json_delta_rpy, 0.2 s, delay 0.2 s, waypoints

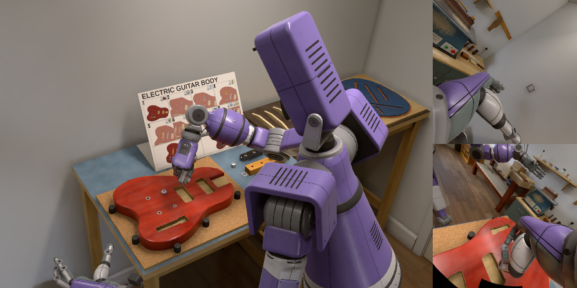R 480 -97 133, -1 -1 -100, -10 99 -1, 6, tips 17 32 106, 18 61 108, 7 45 63, -10 44 55. L 431 432 309, 72 -69 0, -69 -71 12, 96, tips 15 12 123, 21 -106 124, 4 -106 125, -13 -107 122. Base. Camera -164 978 1181, 37 -73 -58, -88 -48 5

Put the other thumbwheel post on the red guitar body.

{"right": {"position": {"x": 16.3, "y": 49.2, "z": -46.2}, "rotation": {"roll": 0.1, "pitch": -0.2, "yaw": 7.6}, "grip": 0.00, "thumb": {"thumb_x": -0.2, "thumb_y": 3.8, "thumb_z": -2.9}, "index": {"index_x": 1.2, "index_y": -6.7, "index_z": -3.2}, "middle": {"middle_x": 0.0, "middle_y": -0.9, "middle_z": -0.1}, "ring": {"ring_x": 0.0, "ring_y": -0.9, "ring_z": -0.1}}, "left": {"position": {"x": -0.6, "y": -0.6, "z": 0.1}, "rotation": {"roll": 0.4, "pitch": -0.2, "yaw": -0.9}}, "base": {"forward": -0.6, "left": -0.3, "turn_left": 0.0}}
